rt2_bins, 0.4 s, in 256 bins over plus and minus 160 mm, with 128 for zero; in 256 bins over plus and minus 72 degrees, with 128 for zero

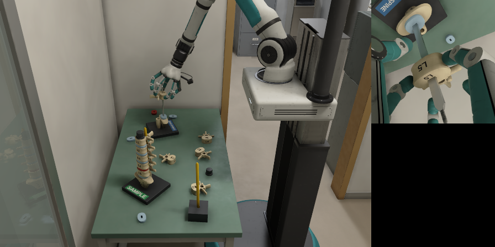R 521 -259 954, 44 15 -88, 84 28 47, 92, tips 0 -55 147, 31 -10 147, 32 44 147, -32 44 147, -33 -10 148. Base. Camera 396 1250 1679, 1 -86 -51, -100 -1 0

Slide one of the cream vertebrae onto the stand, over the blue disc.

0 127 127 112 134 112 128 105 128 128 128 128 128 128 128 128 128 128 128 128 128 128 128 128 128 128
